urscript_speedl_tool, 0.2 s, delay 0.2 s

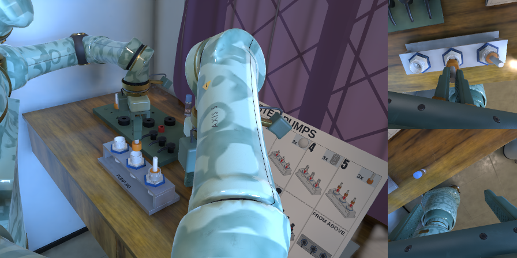R 46 331 359, 0 100 0, 39 0 -92, 110. L -115 454 747, 1 100 1, 34 1 -94, 10. Base. Camera 614, 4 50 87, 100 -8 0

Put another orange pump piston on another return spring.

speedl(in_tool([0.000, 0.000, 0.000, 0.00, 0.00, 0.00]), a=5) # right
rq_move(0) # right
speedl(in_tool([0.001, 0.003, 0.003, 0.00, 0.00, 0.00]), a=5) # left
rq_move(255) # left
set_base([0.000, 0.000, 0.00])
